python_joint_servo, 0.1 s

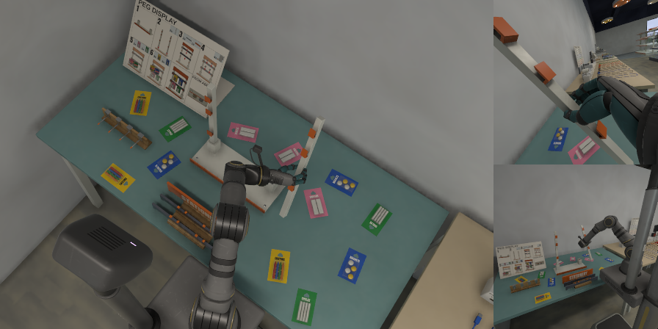R joints -24 39 7 101 89 -76 23, 579 64 1019, 87 -21 -45, -14 -97 18, 15, tips 13 26 105, 20 53 105, 5 53 105. Torso joints 586. Base. Camera -93 -154 2453, 37 23 -90, 59 -81 4
arm.servo_j([-0.413, 0.684, 0.117, 1.758, 1.554, -1.319, 0.396])
arm.gripper.move(0.015)
arm.move_thumb(0.013, 0.026, 0.105)
arm.move_index(0.020, 0.053, 0.105)
arm.move_middle(0.005, 0.053, 0.105)
torso.move(0.586)
base.move(0.000, 0.000, 0.000)

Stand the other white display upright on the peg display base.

arm.servo_j([-0.528, 0.661, 0.122, 1.782, 1.432, -1.419, 0.686])
arm.gripper.move(0.000)
arm.move_thumb(0.015, 0.046, 0.098)
arm.move_index(0.019, 0.045, 0.103)
arm.move_middle(0.005, 0.044, 0.102)
